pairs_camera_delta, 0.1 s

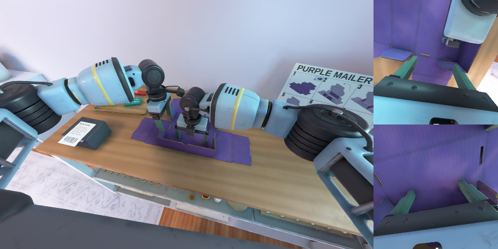R 22 63 560, 0 67 74, 97 18 -16, 109. L -92 -17 541, 10 69 71, -23 71 -66, 88. Base. Head 8 48. Camera 472, 0 -67 -74

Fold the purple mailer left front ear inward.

R: position x=+1 y=+9 z=+8 rotation rx=-0.7 ry=+1.1 rz=-1.0 grip=+1 | L: position x=-1 y=+3 z=+6 rotation rx=+0.7 ry=+0.1 rz=-0.1 grip=+1
